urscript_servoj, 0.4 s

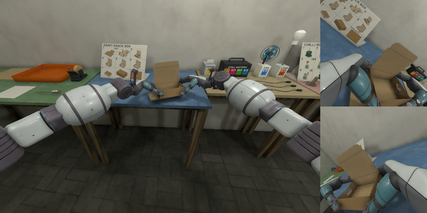R joints 102 38 -59 62 121 -48 9, 980 -156 859, -15 87 -48, 99 17 0, 114, tips 22 -6 154, 30 134 150, 6 124 155. L joints 105 35 -72 86 59 -30 98, 961 -21 864, 15 -90 -41, -96 -23 17, 113, tips 17 14 151, 30 -120 156, 6 -118 155. Torso joints 273. Base. Head -2 36. Camera 267 -4 1238, 81 -3 -59, -4 -100 0
servoj([1.7815, 0.6603, -1.0331, 1.0741, 2.1170, -0.8354, 0.1602]) # right
rq_move(11) # right
set_thumb([0.022, -0.006, 0.154]) # right
set_index([0.030, 0.134, 0.150]) # right
set_middle([0.006, 0.124, 0.155]) # right
servoj([1.8316, 0.6148, -1.2591, 1.4957, 1.0214, -0.5176, 1.7094]) # left
rq_move(13) # left
set_thumb([0.017, 0.014, 0.151]) # left
set_index([0.030, -0.120, 0.156]) # left
set_middle([0.006, -0.118, 0.155]) # left
set_torso([0.273])
set_base([0.000, 0.000, 0.0000])
set_head([-0.0416, 0.6276])

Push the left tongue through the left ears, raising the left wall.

servoj([1.7818, 0.6596, -1.0330, 1.0728, 2.1169, -0.8376, 0.1559]) # right
rq_move(42) # right
set_thumb([0.021, 0.015, 0.157]) # right
set_index([0.030, 0.118, 0.155]) # right
set_middle([0.006, 0.112, 0.155]) # right
servoj([1.8324, 0.6142, -1.2599, 1.4951, 1.0249, -0.5180, 1.7075]) # left
rq_move(0) # left
set_thumb([0.017, 0.020, 0.149]) # left
set_index([0.030, -0.125, 0.155]) # left
set_middle([0.006, -0.123, 0.155]) # left
set_base([0.000, 0.000, -0.0002])
